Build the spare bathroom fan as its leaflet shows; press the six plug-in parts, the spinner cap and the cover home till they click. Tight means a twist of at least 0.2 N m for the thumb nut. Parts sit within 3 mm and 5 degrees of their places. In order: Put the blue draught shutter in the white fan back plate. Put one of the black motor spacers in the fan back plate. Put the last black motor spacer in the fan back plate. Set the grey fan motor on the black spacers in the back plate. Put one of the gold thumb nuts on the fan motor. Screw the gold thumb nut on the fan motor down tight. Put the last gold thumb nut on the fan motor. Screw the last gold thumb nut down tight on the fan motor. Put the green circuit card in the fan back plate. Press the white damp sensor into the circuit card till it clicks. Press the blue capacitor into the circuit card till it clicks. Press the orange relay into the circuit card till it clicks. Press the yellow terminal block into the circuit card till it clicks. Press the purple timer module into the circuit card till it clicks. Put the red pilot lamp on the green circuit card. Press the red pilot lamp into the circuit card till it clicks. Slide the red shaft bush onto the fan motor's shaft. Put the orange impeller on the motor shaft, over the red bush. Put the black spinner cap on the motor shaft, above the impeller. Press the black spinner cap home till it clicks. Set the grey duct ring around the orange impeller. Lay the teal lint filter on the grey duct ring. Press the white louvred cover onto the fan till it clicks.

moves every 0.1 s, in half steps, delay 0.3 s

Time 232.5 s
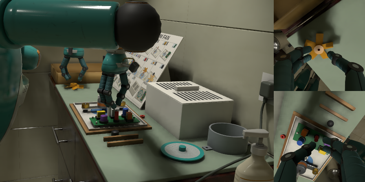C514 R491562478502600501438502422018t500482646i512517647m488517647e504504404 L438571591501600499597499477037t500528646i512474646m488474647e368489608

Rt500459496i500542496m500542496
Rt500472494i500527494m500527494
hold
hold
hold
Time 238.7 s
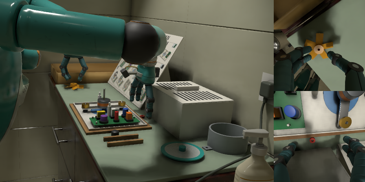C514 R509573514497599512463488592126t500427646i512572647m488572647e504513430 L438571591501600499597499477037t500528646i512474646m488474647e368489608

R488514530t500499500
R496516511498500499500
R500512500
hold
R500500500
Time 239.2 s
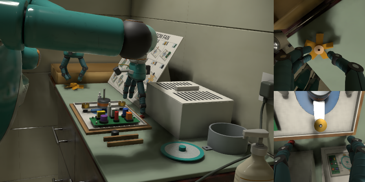C514 R506576523499600507464493593126t500425645i512574646m488574647e501514444 L438571591501600499597499477037t500528646i512474646m488474647e368489608

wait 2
R500502500
R500504500
R501506498
hold
R503504495
R504504493
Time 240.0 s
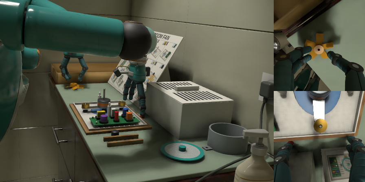C514 R506576523500600507464493593126t500425645i512574646m488574647e501514444 L438571591501600499597499477037t500528646i512474646m488474647e368489608

R507504488
R510504483
R511504476
R512506475t500498499
R511502476
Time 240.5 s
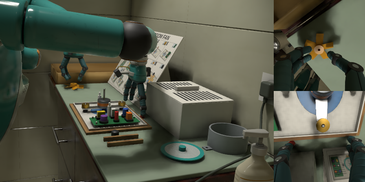C514 R507576521500600507464494593126t500426646i512574646m488574647e502514442 L438571591501600499597499477037t500528646i512474646m488474647e368489608

R510500478
R507500481t500501500
R505502484
hold
R501502498
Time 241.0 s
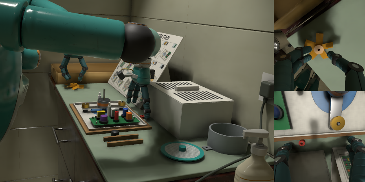C514 R510577515500600507464493593126t500424645i512574646m488574647e503515436 L438571591501600499597499477037t500528646i512474646m488474647e368489608

hold
hold
R502490492497504498500
R505480480490510497500
R509482461485518494500
R511492444482522494500
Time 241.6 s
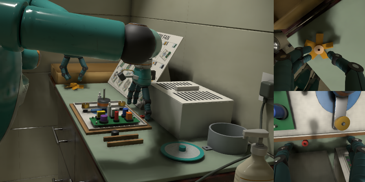C514 R510576512501600506465495594126t500425645i512574646m488574647e503514435 L438571591501600499597499477037t500528646i512474646m488474647e368489608

R514494436482526494500
R513496438484526495500
R512502447486520496500
R510508459489514498500
R506512473
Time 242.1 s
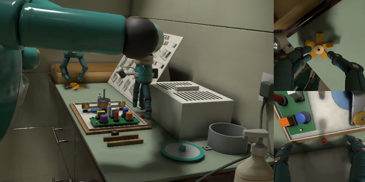C514 R513574497505599491486510599126t500425645i512574646m488574647e504511429 L438571591501600499597499477037t500528646i512474646m488474647e368489608

R506512485
R503508495
R501504498
hold
hold
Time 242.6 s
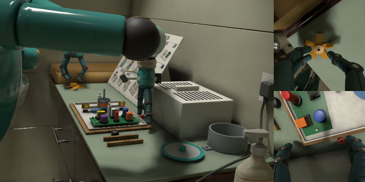C514 R515576492505599487491513599126t500425645i512574646m488574647e505511425 L438571591501600499597499477037t500528646i512474646m488474647e368489608

R502500492
R506500485
R508500482
R508500482
R507500481
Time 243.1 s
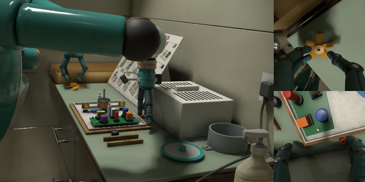C514 R516576490505599487491513599126t500425645i512574646m488574647e505511424 L438571591501600499597499477037t500528646i512474646m488474647e368489608

R507500481e500490484
R509500477
R510500475
R511502474
R511500474
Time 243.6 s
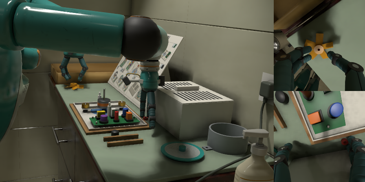C514 R518576485505599487491513599126t500425645i512574646m488574647e505510419 L438571591501600499597499477037t500528646i512474646m488474647e368489608

R511500474
R510500475
R506500485
hold
hold
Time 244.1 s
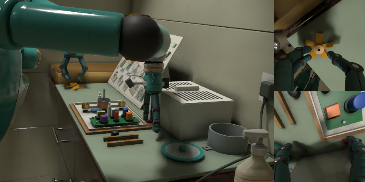C514 R520576478505599487491513599126t500425645i512574646m488574647e505510412 L438571591501600499597499477037t500528646i512474646m488474647e368489608

hold
R507500483
R515500465
R519500455
R519500455
R516500456
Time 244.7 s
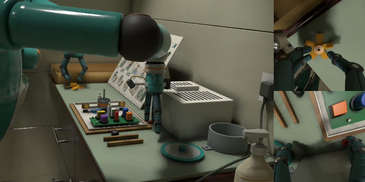C514 R521576475505599487491514599126t500425645i512574646m488574647e504509409 L438571591501600499597499477037t500528646i512474646m488474647e368489608

R516500456
R514500455
R511500458
R506500462
R504500461
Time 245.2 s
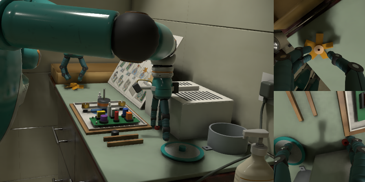C514 R526576462505599487491513599126t500425645i512574646m488574647e502508399 L438571591501600499597499477037t500528646i512474646m488474647e368489608

R503500463
R503500467e492488477
R501496482
R499488497
R497480510
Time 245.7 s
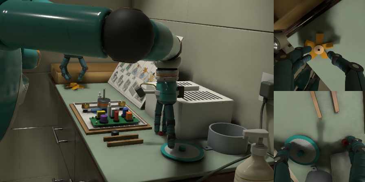C514 R527576453505599487491513599126t500425645i512574646m488574647e499506391 L438571591501600499597499477037t500528646i512474646m488474647e368489608

R496476511
R496484507
hold
hold
hold
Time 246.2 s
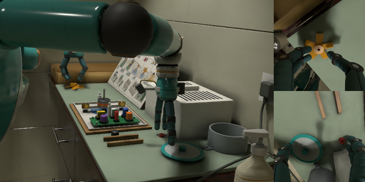C514 R527572453505599487491513599126t500425645i512574646m488574647e500504391 L438571591501600499597499477037t500528646i512474646m488474647e368489608

R500478500t500509500i500491500m500491500
R501454503t500513500i500487500m500488500 L500498500
R501428505t500512500i500488500m500489499
R500416512502496501500t500509500i500489500m500490499
R499420530508486502500t500506500i500488500m500489500
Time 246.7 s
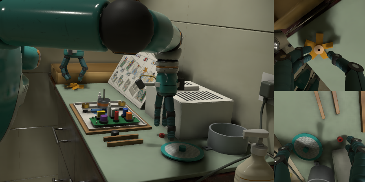C514 R527565454505599487490513599112t500435646i512564647m488564647e499502391 L438571591501600499597499477037t500528646i512474646m488474647e368489608

R498442547513478505500t500505500i500488500m500488500
R499482555514476508500t500505500i500488500m500488500
R499520550512478507500t500506500i500488495m500488497e509512524
R500552532509484505500t500508500i500488491m500488492
R499566513t500509500i500487485m500487487
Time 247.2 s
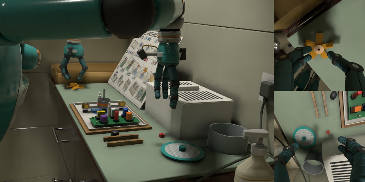C514 R526552464502600497475504597086t500445646i512547647m488548647e500497394 L438571591501600499597499477037t500528646i512474646m488474647e368489608

R499572502t500509497i500489488m500488487
R500568500t500509494i500490493m500489491
R500558500t500509490i500490497m500490495
R500544500t500511487m500491498
R500524500t500511489m500495499
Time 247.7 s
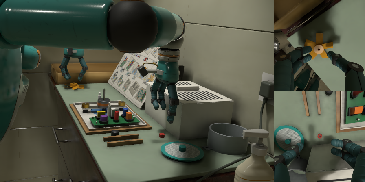C514 R526569467500600499470501595054t500458642i512529631m488529631e502505397 L438571591501600499597499477037t500528646i512474646m488474647e368489608

Rt500509493i500495500m500495500
Rt500507497i500496500m500496500
Rt500506499
Rt500505500
Rm500501500
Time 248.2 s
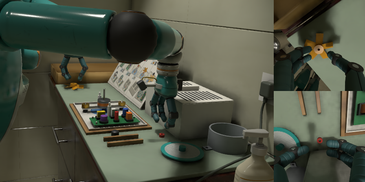C514 R526574467501600499470501595032t500472629i512521631m488521630e502508397 L438571591501600499597499477037t500528646i512474646m488474647e368489608

Rt500503499i500498499m500499499
Rt500500501i500499500m500500501
Rt500502500i500498500m500498500
R498512499t500503501i500501501m500500501
R498528499t500503500i500499500m500499500
R498538499i500501500m500501500
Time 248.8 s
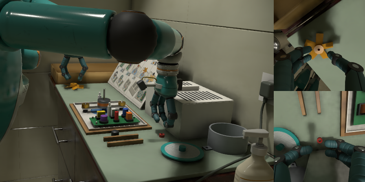C514 R526574467501600499470501595025t500477629i512518630m488519630e502508397 L438571591501600499597499477037t500528646i512474646m488474647e368489608

R500538500
R502526501e501506503
R500512500
hold
hold
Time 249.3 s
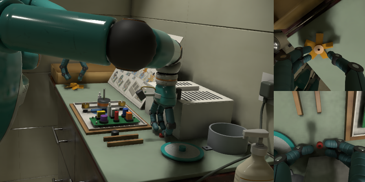C514 R526582467500600499470501595023t500479629i512519630m488519630e502512397 L438571591501600499597499477037t500528646i512474646m488474647e368489608

Rm500499500
hold
R500502500
hold
R500504500
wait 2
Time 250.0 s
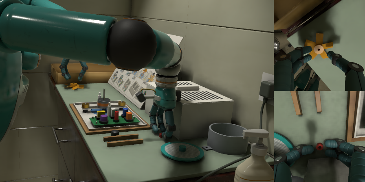C514 R526582467501600499470501595022t500480629i512519630m488519630e502512397 L438571591501600499597499477037t500528646i512474646m488474647e368489608

hold
Rt500505500i500495500m500495500
hold
Ri500495500m500495500
Rt500503500i500495500m500495500
Rt500503500i500495500m500495500
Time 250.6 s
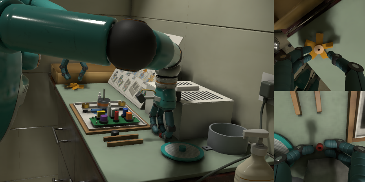C514 R526582467501600499470501595016t500483629i512516631m488516630e502512398 L438571591501600499597499477037t500528646i512474646m488474647e368489608

Rt500503500i500495500m500495500
Rt500504500i500495500m500495500
Rt500501500i500495500m500498500
R500502500t500499500i500499500m500499500
Rt500501498i500500499m500498498
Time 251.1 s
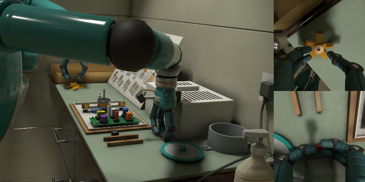C514 R526582467501600499470501595006t500487630i512509631m488510631e502512398 L438571591501600499597499477037t500528646i512474646m488474647e368489608

R501504498t500503498i500499499m500497498
hold
Rm500496498
Rt500503499
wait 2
R500498500
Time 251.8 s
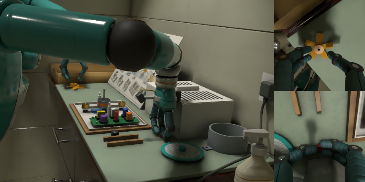C514 R526582467501600499470501595005t500487629i512508630m488510631e502512398 L438571591501600499597499477037t500528646i512474646m488474647e368489608

R500492500
R499476502
R493460508
R472450528
R449448549
R434456566
R429464572
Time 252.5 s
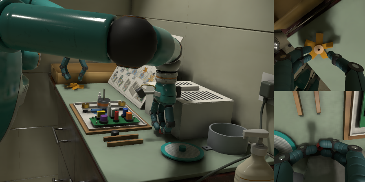C514 R525576468501600499470501595005t500487629i512508630m488510631e502509398 L438571591501600499597499477037t500528646i512474646m488474647e368489608

R427470571e511488562
R427470571e509486565
R429470572501500503500e506488570
R428470574e502488573
R429470572
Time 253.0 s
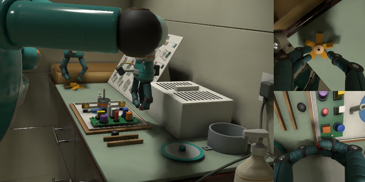C514 R507566486501600499470501595005t500487629i512508630m488510631e505505413 L438571591501600499597499477037t500528646i512474646m488474647e368489608

R427470571
R428472569
R435480564
R456504544
R479522520
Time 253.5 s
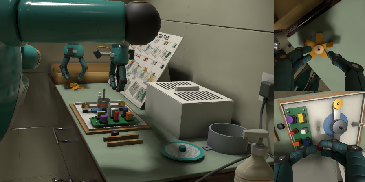C514 R488558505500600499470501595005t500487629i512508630m488510631e504502435 L438571591501600499597499477037t500528646i512474646m488474647e368489608

R494520506
R499508502
hold
hold
R500500500
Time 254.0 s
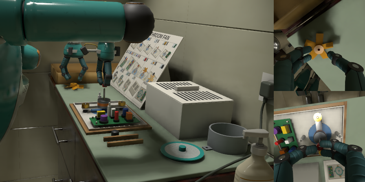C514 R480559513500600499470501595005t500487629i512508630m488510631e502504442 L438571591501600499597499477037t500528646i512474646m488474647e368489608

R500502500
R499506502
R499506502
R500506500
R500508500
R500510500
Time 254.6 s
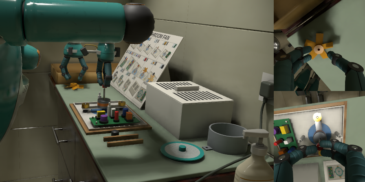C514 R479560513500600500470500595005t500487629i512508630m488510631e502504442 L438571591501600499597499477037t500528646i512474646m488474647e368489608

R500512500
R500512500
R500512500
R500512500
R500512500
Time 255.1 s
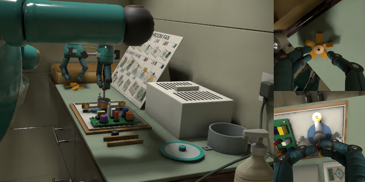C514 R480563513500600500470500595005t500487629i512508630m488510631e502506442 L438571591501600499597499477037t500528646i512474646m488474647e368489608

R500512500
R500510500
R500510500
R500512500
R500512500
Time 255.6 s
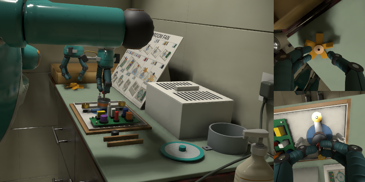C514 R480566513500600500470500595005t500487629i512508630m488510631e502508442 L438571591501600499597499477037t500528646i512474646m488474647e368489608

R500512500
R500512500
R500512500
R500510500
hold
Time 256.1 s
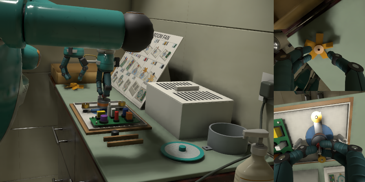C514 R480569513500600500470500595005t500487629i512508630m488510631e502510442 L438571591501600499597499477037t500528646i512474646m488474647e368489608

R500502500
hold
hold
Rt500501500m500498499 L500514500
Rt500500501i500499500m500499500 L500528500499500502500
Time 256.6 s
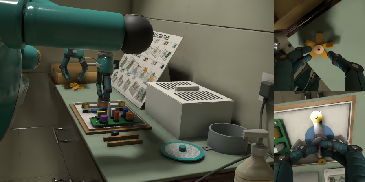C514 R480570513500600500470500595005t500487629i512508630m488510631e502510442 L438571591501600499597499477037t500528646i512474646m488474647e368489608

Rt500498500i500502500m500502500 L500532500
Rt500497500i500503500m500503500 L502524501
Rt500495500i500505500m500505500 L500514500
R500496500t500495500i500508500m500507500
R500476500t500498500m500505500
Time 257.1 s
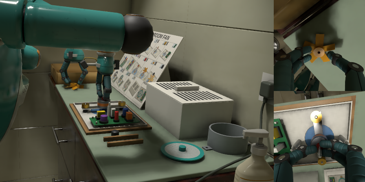C514 R480571513500600500470500595009t500485629i512510630m488511631e502510442 L438577591500600499597500477037t500528646i512474646m488474647e370491609

R501452498501498498500e501466498
R503428490501490498500e503452490
R508418479500478500500e505450480
R513444461499460502500
R518478445500444500500
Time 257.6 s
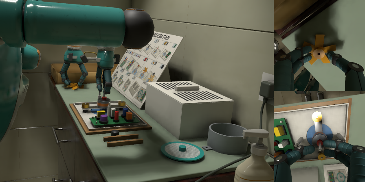C514 R480561513501600500467500594018t500482629i512517630m488517631e502504441 L438577591500600499597499477037t500528646i512474646m488474647e370491609

R518504437500436500500
R518514437500434500500
R517518438500434500500
R519518439498434499500
R520516438498434499500
